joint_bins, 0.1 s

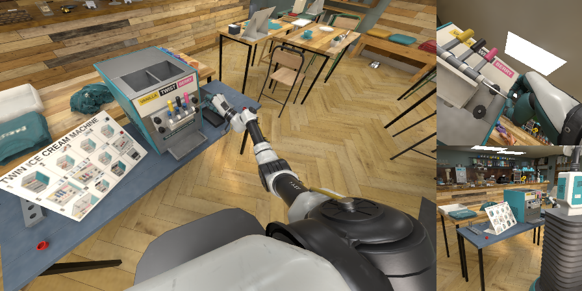R joints 34 18 62 132 -44 -111, 692 -183 985, 83 50 -26, 19 19 96, 0, tips 18 37 107, 19 52 108, 7 45 63, -10 43 56, -22 42 51. Torso joints 358. Base. Head -20 52. Camera 77 -30 1450, 56 -21 -80, -34 -94 1

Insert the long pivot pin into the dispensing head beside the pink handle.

127 128 129 128 129 128 0 128 128 128 128 128 128 128 128 128 128 128 128 128 128 128 128 128 128 128 128 128
